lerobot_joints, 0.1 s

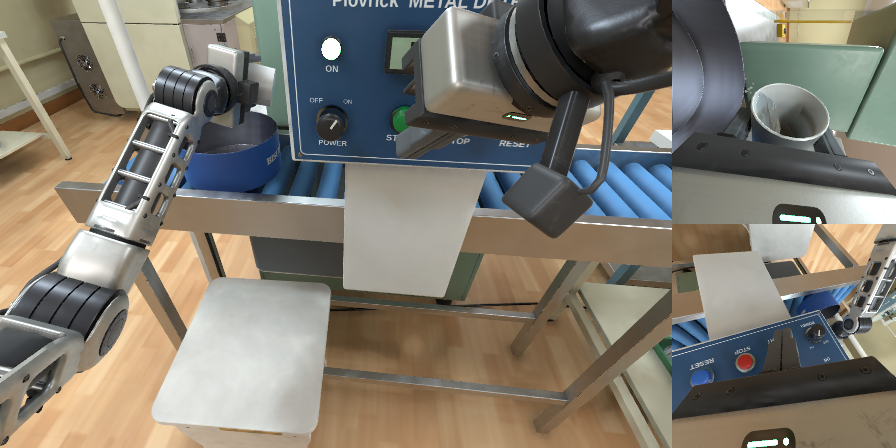R joints 144 37 -114 128 -89 47 -98, 402 -30 1042, 58 41 -71, -35 91 25, 0. L joints 51 16 -17 78 13 -47 -88, 732 232 987, 98 -7 -20, 19 -20 96, 68. Torso joints 297. Camera 124 9 1179, 76 8 -65, 11 -99 0
{"right_j1.pos": 143.7, "right_j2.pos": 37.2, "right_j3.pos": -113.8, "right_j4.pos": 128.5, "right_j5.pos": -89.4, "right_j6.pos": 46.9, "right_j7.pos": -97.9, "right_grip.pos": 0, "left_j1.pos": 51.0, "left_j2.pos": 16.4, "left_j3.pos": -16.8, "left_j4.pos": 78.1, "left_j5.pos": 13.4, "left_j6.pos": -46.5, "left_j7.pos": -88.4, "left_grip.pos": 62, "t1.pos": 297.2}

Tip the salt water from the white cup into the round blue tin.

{"right_j1.pos": 145.9, "right_j2.pos": 38.2, "right_j3.pos": -113.0, "right_j4.pos": 130.2, "right_j5.pos": -83.2, "right_j6.pos": 49.5, "right_j7.pos": -100.3, "right_grip.pos": 30, "left_j1.pos": 49.4, "left_j2.pos": 12.5, "left_j3.pos": -10.9, "left_j4.pos": 78.4, "left_j5.pos": 16.8, "left_j6.pos": -46.0, "left_j7.pos": -80.0, "left_grip.pos": 53, "t1.pos": 297.7}
